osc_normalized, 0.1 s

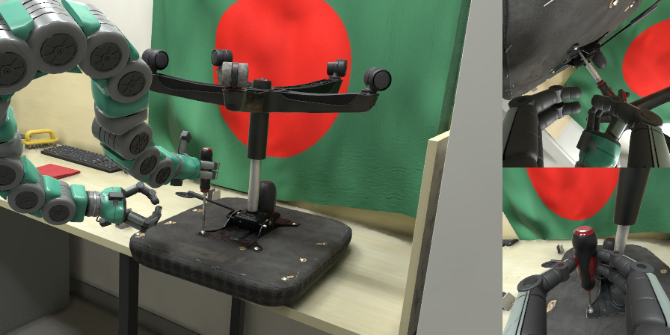R 777 -333 247, 97 -5 -22, -6 -100 -1, 25, tips 0 -21 144, 12 21 146, -12 21 145. L 683 -266 157, 75 -65 -13, 57 53 63, 12, tips 0 15 129, 12 -14 130, -12 -14 130. Camera -406 -931 591, 90 36 -25, 38 -92 7

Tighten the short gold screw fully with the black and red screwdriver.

[-0.002, -0.009, 0.005, -0.006, -0.010, 0.132, 0.84, 0.000, 0.000, 0.000, 0.000, 0.000, 0.000, 0.000, 0.000, 0.000, -0.001, -0.002, 0.000, 0.000, 0.000, 0.000, 0.80, 0.000, 0.000, 0.000, 0.000, 0.000, 0.000, 0.000, 0.000, 0.000]
